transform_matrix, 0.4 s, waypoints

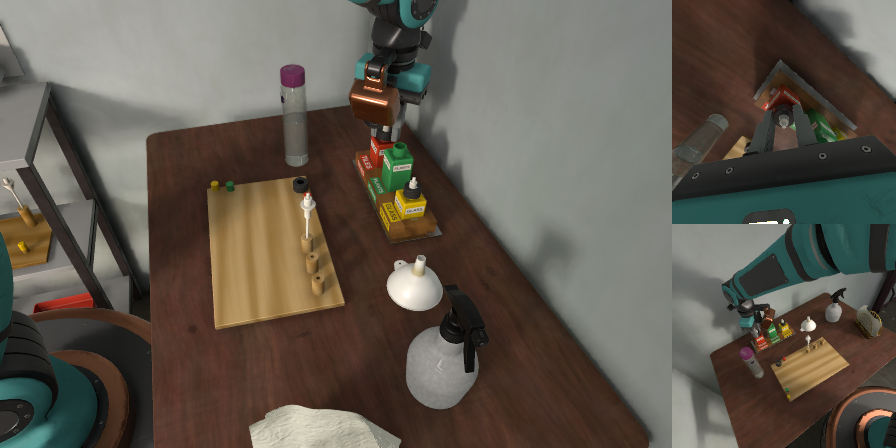R 723 64 93, 0 0 -100, 57 -82 0, 26. Camera 291 -460 522, 39 60 -70, 85 -52 2
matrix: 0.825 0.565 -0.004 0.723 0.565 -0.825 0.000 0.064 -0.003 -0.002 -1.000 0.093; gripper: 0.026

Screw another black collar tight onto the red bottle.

matrix: 0.835 0.551 -0.005 0.724 0.551 -0.835 0.000 0.064 -0.004 -0.002 -1.000 0.092; gripper: 0.045
